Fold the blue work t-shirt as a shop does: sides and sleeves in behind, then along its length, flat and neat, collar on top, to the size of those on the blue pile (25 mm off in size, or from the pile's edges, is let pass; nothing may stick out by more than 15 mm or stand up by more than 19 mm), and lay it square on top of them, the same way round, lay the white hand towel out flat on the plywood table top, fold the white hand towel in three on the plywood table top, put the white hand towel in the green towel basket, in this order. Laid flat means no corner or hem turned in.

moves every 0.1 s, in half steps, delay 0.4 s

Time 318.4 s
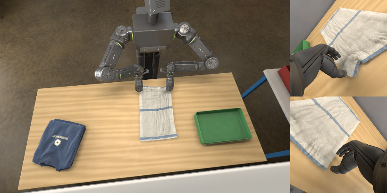C564 R498810423497597526509526404040t513513604i517565606m504565605r489566602l477568592e439726401 L555811425500599513504487599044t512489604i518433606m504432605r489431602l477430592e628740434

hold
hold
hold
R500500500 L497500501
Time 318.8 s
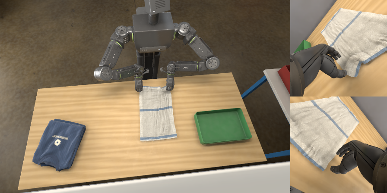C564 R498809423497597526509526404040t513513604i517565606m504565605r489566602l477568592e439725401 L556810424501599513504487599045t512489604i518432606m504432605r489431602l477430592e627739433

hold
hold
R499500502
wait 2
R507512513 L491510518506496501500e466474453
R513524523 L483520532511490501500e431458416
R518532530 L478528541513486500500e406456400
R519534533e543538496 L480530542514484499500e405468415
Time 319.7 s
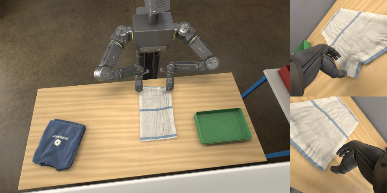C564 R498809422497597526509526404040t513513604i517565606m504565605r489566602l477568592e439725401 L555811424501599513504487599045t512489604i518432606m504432605r489431602l477430592e627739433

R520534535e558530490 L481530544514484499500e411486437
R520534535e566520487 L481528544513486498500e424500455
R515536526e554518492 L487532534509490500500e447512476
R509536516e533518497 L492534519
